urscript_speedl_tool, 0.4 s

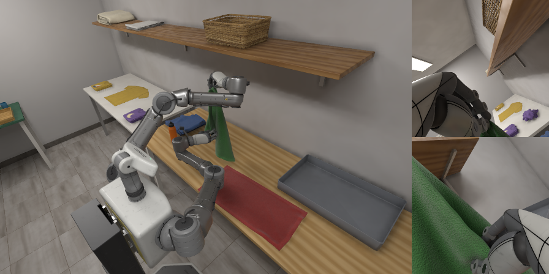R -31 802 1175, 57 18 80, 82 -21 -54, 0, tips 18 44 132, 25 60 134, 7 60 134, -11 59 132. L 1 505 1170, -37 75 55, 42 67 -62, 0, tips 19 -50 132, 27 -61 136, 6 -61 135, -11 -54 132. Base. Camera 1131, -5 58 81, 100 9 0

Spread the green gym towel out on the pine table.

speedl(in_tool([0.000, 0.000, 0.000, 0.00, 0.00, 0.00]), a=5) # right
rq_move(255) # right
set_thumb([0.004, 0.028, -0.014]) # right
set_index([-0.004, -0.015, -0.006]) # right
set_middle([-0.002, -0.008, -0.004]) # right
set_ring([0.000, 0.000, 0.000]) # right
speedl(in_tool([0.000, 0.000, 0.000, 0.00, 0.00, 0.00]), a=5) # left
rq_move(255) # left
set_thumb([0.000, 0.000, 0.000]) # left
set_index([0.000, 0.000, 0.000]) # left
set_middle([0.000, 0.000, 0.000]) # left
set_ring([0.000, 0.000, 0.000]) # left
set_base([0.000, 0.000, 0.000])
